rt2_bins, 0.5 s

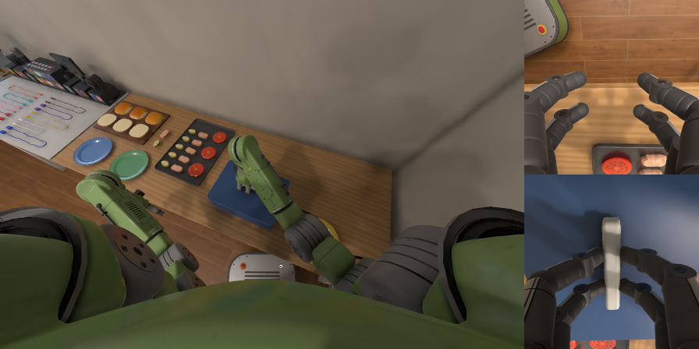R 423 57 149, 0 1 -100, -92 39 0, 9, tips 18 -12 146, 18 13 146, -18 13 146, -18 -12 146. L 311 454 124, 0 0 -100, 40 92 0, 48, tips 19 32 147, 18 -32 147, -18 -32 147, -18 32 146. Base. Head 0 60. Camera 99 2 818, 49 0 -87, 0 -100 0

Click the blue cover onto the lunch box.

0 129 128 111 128 128 128 255 128 128 128 128 128 128 128 128 128 128 128 128 128 128 128 128 128 128 158 128 128 128 128 128 128 128 128 128 128 128 128 128 128 128 128 128
